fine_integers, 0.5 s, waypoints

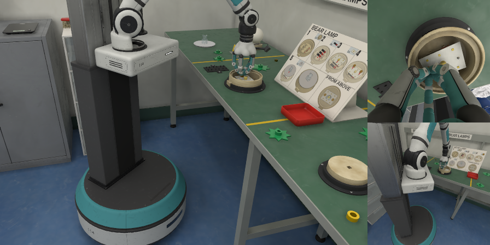R 421 372 850, 0 1 -100, -48 -88 -1, 4, tips 0 -7 146, 12 -3 146, 8 9 146, -6 9 145, -12 -3 146. Base. Camera 971 -932 1387, -48 71 -51, 82 57 2
42063,37219,84990,-30334,7754,-28,376,0,-693,14562,1179,-343,14592,777,920,14559,-633,860,14528,-1187,-326,14560,0,0,0

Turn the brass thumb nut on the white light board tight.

42105,37089,85455,-31377,1811,70,1729,0,-1600,14596,1554,-541,14618,1022,1418,14650,-1000,1344,14637,-1613,-575,14681,-1,-12,0
